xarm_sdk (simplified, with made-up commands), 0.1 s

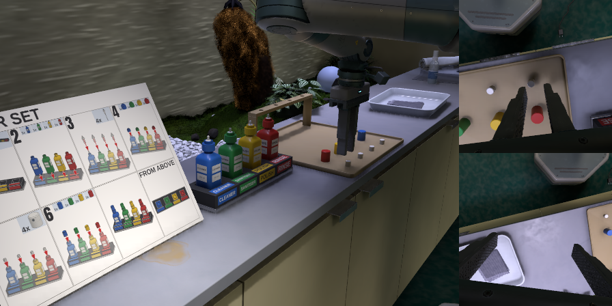R 481 -261 309, 0 0 -100, 14 99 0, 128. L 415 258 54, 0 0 -100, -21 98 0, 30. Base. Camera -354 1265 458, 74 -60 -32, -63 -78 1
right.set_servo_cartesian([481.0, -261.2, 309.0, -179.9, -0.2, 172.2])
right.set_gripper_position(850)
left.set_servo_cartesian([415.0, 258.5, 54.2, 179.8, -0.1, -167.8])
left.set_gripper_position(197)
base.move(0.0, 0.0, 0.0)

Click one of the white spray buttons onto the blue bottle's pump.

right.set_servo_cartesian([480.8, -261.0, 309.1, -179.9, -0.2, 172.2])
left.set_servo_cartesian([409.0, 249.9, 46.4, 180.4, -0.1, -165.6])
base.move(-0.2, 0.1, 0.0)
